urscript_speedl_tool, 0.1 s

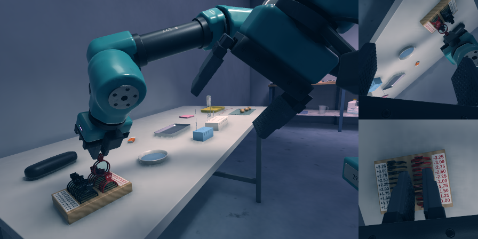R -196 138 420, -48 76 44, 68 1 73, 13. L 67 34 249, -58 75 31, -80 -59 -6, 93. Camera 253, -1 20 98, 100 7 0

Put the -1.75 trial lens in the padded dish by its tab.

speedl(in_tool([0.130, 0.054, -0.096, -0.07, 0.13, 0.00]), a=5) # right
rq_move(227) # right
speedl(in_tool([0.000, 0.000, 0.000, 0.00, 0.00, 0.00]), a=5) # left
rq_move(1) # left
